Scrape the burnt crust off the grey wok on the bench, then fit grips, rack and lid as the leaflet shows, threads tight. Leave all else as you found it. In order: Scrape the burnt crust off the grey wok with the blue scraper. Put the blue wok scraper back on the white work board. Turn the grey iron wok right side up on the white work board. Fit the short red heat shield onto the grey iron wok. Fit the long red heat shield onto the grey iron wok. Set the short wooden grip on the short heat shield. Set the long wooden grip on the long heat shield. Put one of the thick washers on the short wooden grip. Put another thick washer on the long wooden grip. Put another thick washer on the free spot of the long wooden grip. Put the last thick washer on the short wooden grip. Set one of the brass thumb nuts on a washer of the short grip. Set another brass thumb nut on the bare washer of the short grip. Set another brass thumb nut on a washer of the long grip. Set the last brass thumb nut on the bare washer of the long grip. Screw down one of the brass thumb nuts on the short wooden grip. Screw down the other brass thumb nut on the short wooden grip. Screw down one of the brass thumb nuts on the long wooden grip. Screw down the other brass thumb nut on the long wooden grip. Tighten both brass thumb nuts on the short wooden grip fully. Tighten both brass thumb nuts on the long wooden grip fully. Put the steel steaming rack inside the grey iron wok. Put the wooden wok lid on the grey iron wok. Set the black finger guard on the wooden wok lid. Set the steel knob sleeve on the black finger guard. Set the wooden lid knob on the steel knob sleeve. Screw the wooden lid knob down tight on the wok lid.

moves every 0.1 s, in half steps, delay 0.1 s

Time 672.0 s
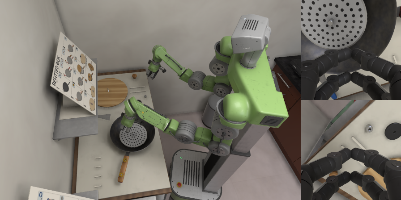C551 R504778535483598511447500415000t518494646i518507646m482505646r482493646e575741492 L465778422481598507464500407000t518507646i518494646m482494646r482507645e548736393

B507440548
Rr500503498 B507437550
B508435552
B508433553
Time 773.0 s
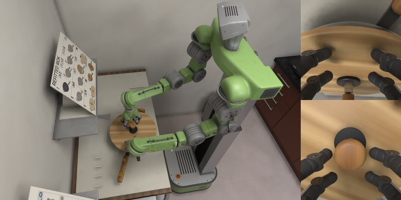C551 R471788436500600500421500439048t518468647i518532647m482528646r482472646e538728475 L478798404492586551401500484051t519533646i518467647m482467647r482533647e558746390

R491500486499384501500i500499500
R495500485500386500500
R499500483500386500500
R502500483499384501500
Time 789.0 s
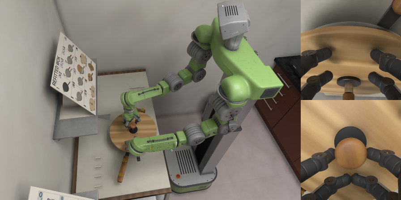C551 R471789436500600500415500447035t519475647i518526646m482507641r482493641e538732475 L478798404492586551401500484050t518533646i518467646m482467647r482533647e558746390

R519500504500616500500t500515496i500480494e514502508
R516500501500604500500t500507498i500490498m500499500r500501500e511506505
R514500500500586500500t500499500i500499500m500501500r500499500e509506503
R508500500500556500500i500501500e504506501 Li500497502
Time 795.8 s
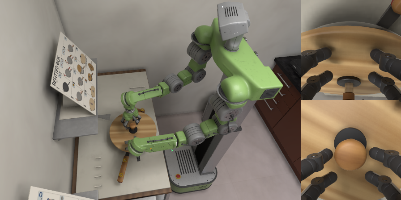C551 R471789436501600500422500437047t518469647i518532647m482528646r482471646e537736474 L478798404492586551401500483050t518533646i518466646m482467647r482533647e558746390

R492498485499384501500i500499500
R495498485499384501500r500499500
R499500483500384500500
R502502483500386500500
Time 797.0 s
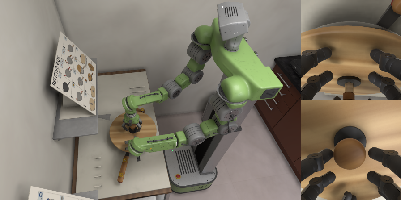C551 R474789428500600499600500508046t518469647i518531647m482531646r482469646e536746470 L478798404492586551401501483050t518533646i518467647m482467647r482533647e558746390

R517500505500386500500
R516500509500386500500t500501500i500499500
R513500512500396500500t500506500i500494500m500494500r500506500e510510507 L504510501
R509500511500414500500t500508500i500493500m500493500r500507500
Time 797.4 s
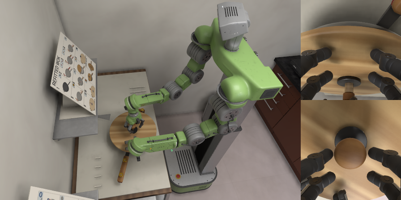C551 R477789429500600500571500570045t518470647i518531647m482530646r482470646e537749471 L478798404492586551401501484050t518533646i518467647m482467647r482533647e558746390

R504498507500444500500t500504499i500493499m500494499r500506499 L504512501
R504500504500474500500t500508497i500488496m500490497r500511497
Rt500512495i500480493m500484494r500516494 L506512503
Ri500482494r500514495
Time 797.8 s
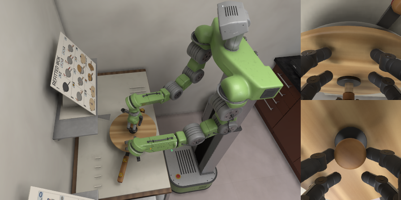C551 R478789430500600500543500590036t518473646i518526646m482520644r482481645e538750472 L478798404492585551401500483050t518533646i518467647m482467647r482533647e558746390

Rt500515496i500480494m500489497r500511497
R501500499500506500500t500518495i500475492m500491498r500509497
R498500496500528500500t500527490i500464484m500483492r500517492
R496500493500554500500t500527489i500462482m500484491r500516491
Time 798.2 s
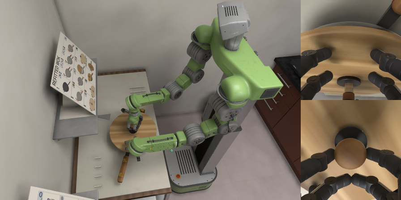C551 R478789430500600500550500587034t518475646i518525646m482506640r482494640e538749471 L478798404492586551401500484050t518533646i518467646m482467647r482533647e558746390

R493500490500582500500i500462483m500485492r500515492
R490500490500602500500t500525491i500464485m500487494r500513494
R486500492500612500500t500524491i500466486m500489495r500511495
R486500495500614500500t500523492i500467487
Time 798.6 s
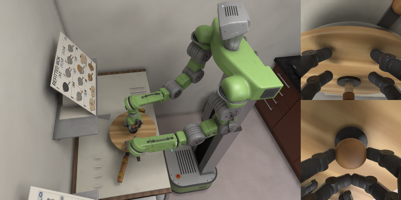C551 R476789428500600500589500547034t518475646i518525646m482506640r482495640e537747471 L478798404492586551401500484050t518533646i518467646m482467647r482533647e558746390

R484502499500614500500t500522493i500468488m500491496r500509496
R484502502500614500500t500521493i500470489m500492497r500508497
R485502505500614500500t500520493i500471489m500493497r500507497
R486502509500614500500t500519494i500473490m500495498r500505498
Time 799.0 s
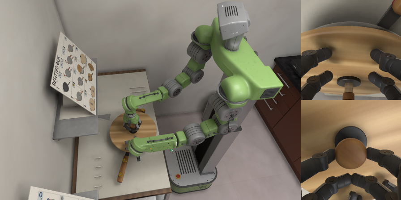C551 R472789428500600500595500468034t518475646i518525647m482506641r482494641e535742470 L478798404492586551401500484050t518533646i518467646m482467647r482533647e558746390

R488502510500612500500t500517494i500475491m500497498r500503498
R491502513500612500500t500517495i500476492m500498499r500502499e497490506
R493502516500614500500t500516495i500477492m500498499r500502499
R496502516499614499500r500502499
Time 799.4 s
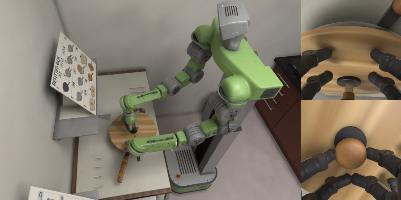C551 R470789431500600500534500406035t518475647i518525647m482507641r482494641e534737471 L478798404492586551401500484050t518533646i518467646m482467647r482533647e558746390

R501502517499614499500m500498499 Li500497502
R503502517500610500500
R506502514500596500500
R505502510500576500500t501519493i500473490m500494497r500506497
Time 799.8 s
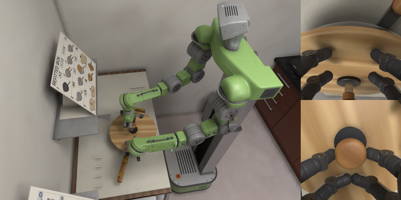C551 R470789434500600500461500408035t518475647i518525647m482507641r482494641e535734473 L478798404492586551401500484050t518533646i518467647m482467647r482533647e558746390

R503502506500546500500t501528489i500462483m500483491r500516491
Rt500530487i500460480m500481489r500518489 Li500496501
R501502501500504500500i500460480
Rr500518490
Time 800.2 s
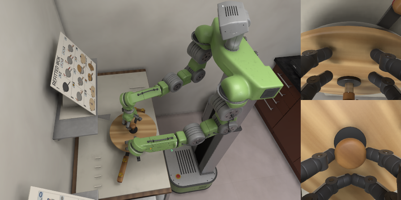C551 R470789435501600500443500418034t518475647i518525646m482505640r482495640e536733473 L478798404492586551401500484049t518533646i518467646m482467647r482533647e558746390

R500502500499502501500 Li500496502
hold
hold
R501502501500506500500
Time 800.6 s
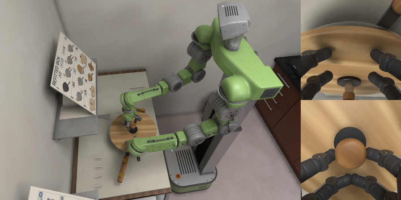C551 R470789435500600499441500419033t518475646i518525646m482505640r482495640e536733474 L478798404492586551401500484050t518533646i518467646m482467647r482533647e558746390

R501502501500514500500
R503502503500524500500
R504502504501532501500
R504502504501536501500
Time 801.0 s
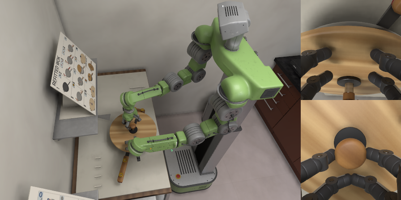C551 R470789435500600499432500427033t518475646i518525646m482505640r482495640e536732474 L478798404492586551401500484050t518533646i518467646m482467647r482533647e558746390

R506502503500536500500
R506502503500538500500
R506502503500538500500
R506502503500538500500
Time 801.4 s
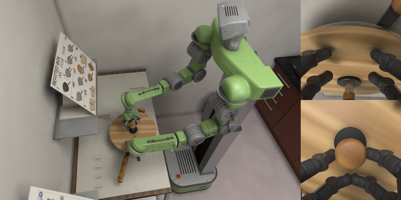C551 R472789436500600500413500450033t518475646i518525646m482505640r482495640e538731475 L478798404492586551401500484050t518533646i518467646m482467647r482533647e558746390

R506502503500536500500e504502501
R506502503500532500500
R504502501500524500500
R504502501500514500500
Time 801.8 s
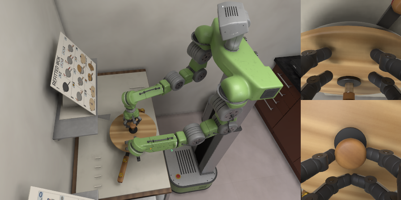C551 R472789436500600500405500469033t518475646i518525646m482505640r482495640e539731475 L478798404492586551401500484050t518533646i518467646m482467647r482533647e558746390

hold
hold
hold
R503502500500506500500
R503502500500516500500t501529488i499459480e499508499 Le507506501
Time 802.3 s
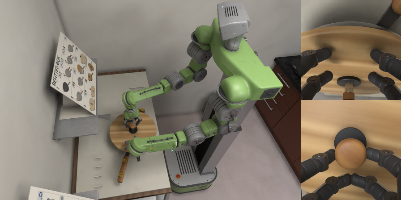C551 R473789436500600499404500473033t517475646i518525646m482505640r482495640e539731475 L478798404492586551401500484050t518533646i518467646m482467647r482533647e558746390

R504502501501524499500i499459480
R506502500501530499500i499460480
R506502500500532500500i499460480
R506502500500534500500i499460480
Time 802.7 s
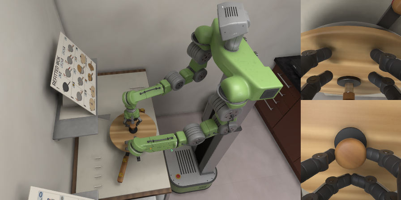C551 R473789437500600500401500489033t518475646i518525646m482505640r482495640e539731475 L478798404492586551401500484050t518533646i518467646m482467647r482533647e558746390

R506502500500534500500i499460480
R506502500500532500500i498460480
R506502500500528500500i498460480 Li500496502
R506502500500522500500i498460480
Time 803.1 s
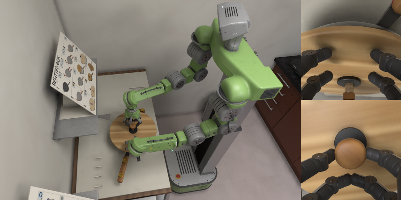C551 R474789437500600499401500514033t518475646i518525646m482505640r482495640e541730476 L478798404492586551401500484050t518533646i518467646m482467647r482533647e558746390

R503502500501514499500i498459480
Ri498459480
Ri498459480
Ri498460480
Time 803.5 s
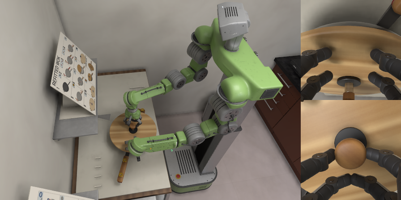C551 R475789437500600500403500523033t518475646i518525646m482505640r482495640e541729476 L478798404492586551401500484050t518533646i518467647m482467647r482533647e558746390

R500502500500500500500i498460480
R503502500500506500500i498460480
R503502500500514500500i498460480e503506500
R504502498500522500500i498459480e501514499 Le507508501
R504502498500528500500i498460480
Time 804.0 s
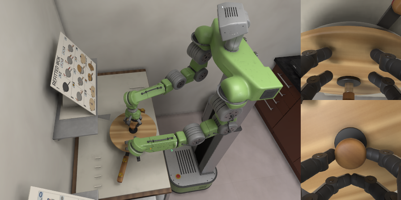C551 R475789436500600500405500531033t518475646i518525646m482505640r482495640e541730476 L478798404492586551401500484050t518533646i518467647m482467647r482533647e558746390

R506502497500530500500i498459480
R506502497500530500500i498460480 Li500495502
R504502498501528499500i498459480
R504502498501522499500i498460480
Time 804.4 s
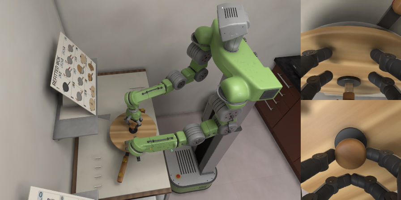C551 R476789436500600500413500550033t518475646i518525646m482505640r482495640e542730476 L478798404492586551401500484049t518533646i518468647m482467647r482533647e558746390

R503502500500512500500i498460480
Ri498460480
Ri498460480
Ri498459480 Li500494502
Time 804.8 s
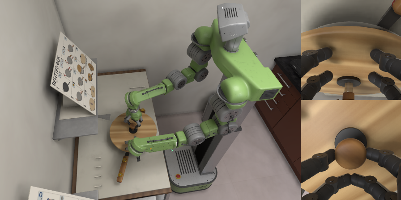C551 R476789436500600500416500554033t518475646i518525646m482505640r482495640e542730476 L478798404492586551401500484049t518533646i518468647m482467647r482533647e558746390

R500502500501502499500i498459480
R501502499501508499500i498459480
R501502499500514500500i498460480e499504499
R504502498500522500500i498460480e500514500 Le507508501
R504502498500528500500i498460480
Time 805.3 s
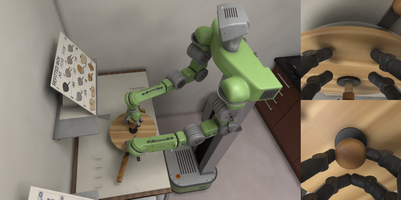C551 R476789436500600500419500559033t517475646i518525646m482505640r482495640e542731476 L478798404492586551401500484049t518533646i518468647m482467647r482533647e558746390

R503502497500528500500i497460480 Li500493501
R503502497500522500500i497460480
R501502499500514500500i497460480
Ri497460480 Li500492502
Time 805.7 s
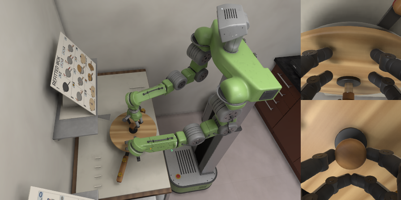C551 R477789435500600500430500571033t517476646i518525646m482505640r482495640e542731476 L478798404492586551401500484049t518533646i518468646m482467647r482533647e558746390

Ri497460480
Ri497460480
Ri497460480
R501502499499506499500i497460480 Li500491502
R501502499499514499500i497460480
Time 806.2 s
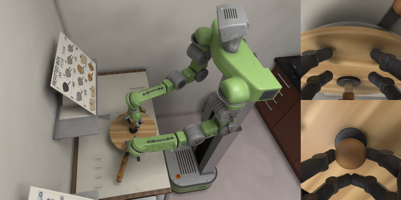C551 R477789435500600500432500573033t517476646i518525646m482505640r482495640e543730476 L478798404492586551401500484049t518533646i518468646m482467647r482533647e558746390

R503502497501522499500i497459480
R503502497501528499500i497460480
R503502497500530500500i497460480 Li500491503
R503502497500530500500i496460480 Li500490503
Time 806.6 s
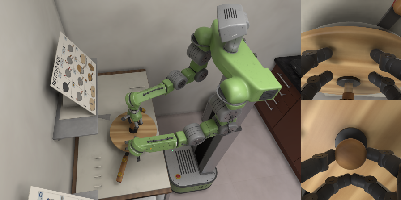C551 R478789435500600500443500582033t517475646i518525646m482505640r482495640e542730476 L478798404492586551401500484049t518533646i518468646m482467647r482533647e558746390

R503502497500526500500i496460480 L506514503
R503502497500522500500i496459480 L504514504
Ri496459480
Ri496459480
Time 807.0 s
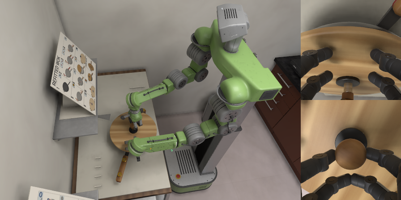C551 R478789434500600500456500590033t517476646i518525646m482505640r482495640e543729476 L477798404492586551401500484049t518533646i518468647m482467647r482533647e558746390

Ri496459480 L507512504i500489502
R500500500500500500500i496459480
Ri496459480
Ri496459480
Ri495459480 Li500488502
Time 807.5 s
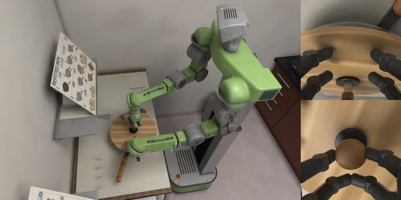C551 R478789434500600500456500590033t517476646i518525646m482505640r482495640e543729476 L478798404492586551401500484049t518533646i518468647m482467647r482533647e558746390

Ri495459480
Rt501516495i497476492m500490495r500510495
Rt500502500i500497500m500499500r500501500 Li500487502
Rt500499500i500501500m500501500r500499500
Rt500499500i500501500m500501500r500499500
Rt500498500i500501500m500501500r500499500
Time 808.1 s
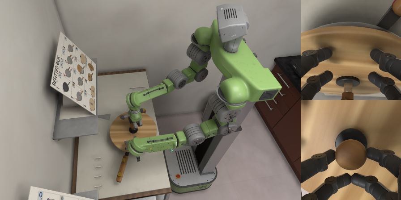C551 R478789434499600500456500590038t517473647i518528647m482507641r482493641e543729476 L477798404492586551401500484050t518533646i518467647m482467647r482533647e558746390

Rt500498500i500501500m500502500r500498500
Rt501492500i500507500m500514503r500486503
Rt501490499i500510499m500521504r500479504
R501498501t501494500i500506499m500520504r500480504
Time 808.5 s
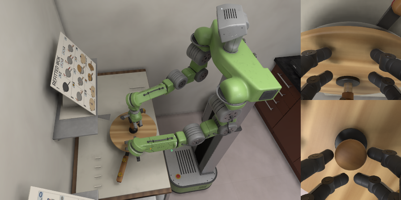C551 R478789434500600500456500590048t517468647i518532647m482515643r482485643e543729476 L477798404492586551401500484050t518533646i518467647m482467647r482533647e558746390

Rt501500500i500501499m500513502r500487502
R501496501t501503500i500498500m500507501r500493501 L506510503
R501490501m500504501r500496501 L506506503
R501480501e499506499 L507496504i500488501
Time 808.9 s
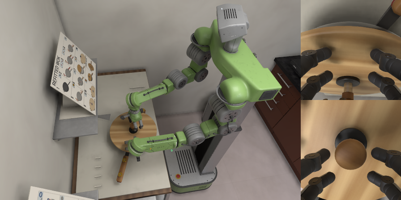C551 R478789434500600500456500590053t518466646i518535646m482532646r482469646e543729476 L477798404492586551401500484051t518533646i518466647m482467647r482533647e558746390

R501468501e496506499 L507480504i500489501
R504466501e494504497 L503462503i500494500
R503470500e494502497 L501448501i500507499
R501484501e494504497 L504452501i500510499
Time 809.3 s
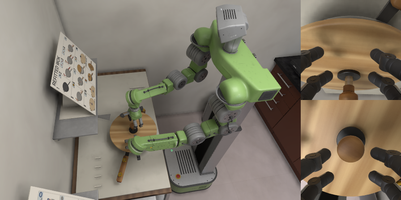C551 R478783434499600500456500590051t519466646i518534646m482533647r482467647e543730476 L478793404491585551401500484061t518533646i518456648m482467647r482533647e559745390

R501492501 L503464500i500509499
L501478501
hold
hold
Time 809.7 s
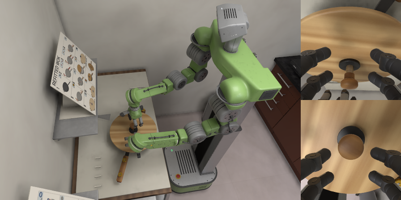C551 R478781434500600500456500590051t519466646i518534646m482533647r482467647e543730476 L478786404491585551401500484051t518533646i518466647m482467647r482533647e558741390

Li500501500
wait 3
R503500503
hold
L501498501
hold
hold
R507496512t500498500i500502500m500503500r500497500 L508496494t500503500i500498500m500498500r500502500e503488500
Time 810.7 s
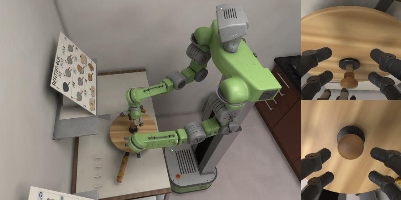C551 R478782434500600500456500590051t519466646i518534646m482533647r482467647e543730476 L478786404491585551401500484050t518533646i518467647m482467647r482533647e558741390

R512492528t500492500i500508500m500508500r500492500 L515494487t500508500i500492500m500492500r500508500e508492497
R519488553t500487500i500513500m500514500r500486500 L530488474t500513500i500487500m500487500r500513500e518502495
R525486576t500484500i500516500m500517500r500483500 L547486462t500516500i500484500m500484500r500516500
R528480587t500483500i500517500m500518500r500482500 L559476446t500517500i500482500m500483500r500517500e532514492
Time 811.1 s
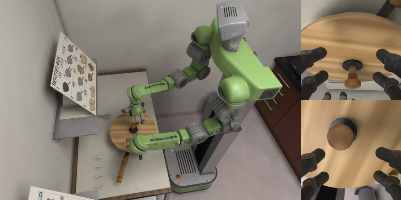C551 R481779443499600499456500590076t519453647i518546647m482546647r482454647e548731481 L483784399491585551401500483076t518546647i518455647m482455647r482545647e562740390

R530484585t500484500i500517500m500517500r500483500e519522521 L567476437t500517500i500482499m500482499r500518500e532514492
R522486564e518536522 L562476440i500488499m500488499
R514492541e510530512 L551482449
R506498520e502516504 L536488465i500498500e513492495
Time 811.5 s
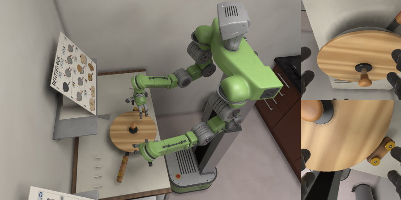C551 R485777457499600499456500590108t519438647i518562647m482562647r482438647e553738486 L496780388491585551401499483109t518563647i518438646m482438647r482563647e569742389

Re499498501 L521488478e506494497
R501500501 L512498490e501500499
Le499498499
R503500503
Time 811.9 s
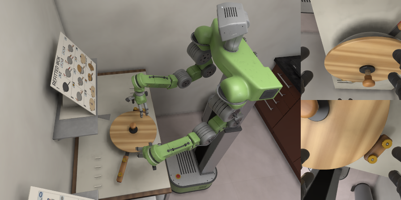C551 R485776458499600500456500590109t519437647i518562647m482563647r482437647e553738486 L498779384491585552401500484110t518563647i518437647m482438646r482563647e570741388

L503498503
hold
hold
hold
hold
